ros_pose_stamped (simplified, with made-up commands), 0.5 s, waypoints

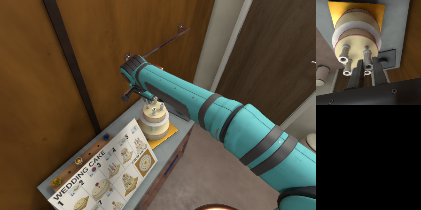R 690 -266 223, 0 -34 -94, 100 0 0, 18. Camera 372 173 763, 35 -59 -72, -83 -56 6
pose: {position: {x: 0.6897, y: -0.2661, z: 0.2235}, orientation: {x: 0.697, y: 0.695, z: -0.124, w: 0.123}}
gripper: {position: 0.0182}

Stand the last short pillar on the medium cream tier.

pose: {position: {x: 0.6897, y: -0.2657, z: 0.2031}, orientation: {x: 0.698, y: 0.695, z: -0.124, w: 0.124}}
gripper: {position: 0.0135}
